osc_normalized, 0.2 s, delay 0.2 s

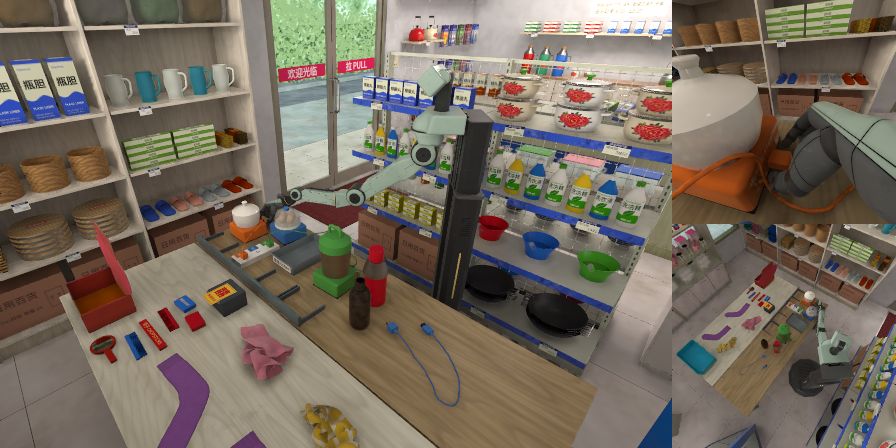R 916 -120 42, 44 45 -78, 72 -69 0, 29, tips 19 22 149, 20 90 150, 8 52 89, -13 49 80. Base. Camera 294 1626 1043, 10 -86 -49, -99 -11 -1

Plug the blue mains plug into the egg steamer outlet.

[-0.062, -0.023, 0.254, -0.034, 0.013, 0.092, 0.49, 0.000, 0.000, 0.000, 0.000, 0.000, 0.000, 0.000, 0.000, 0.000, 0.000, 0.000, 0.000, 0.000, 0.000, 0.000]
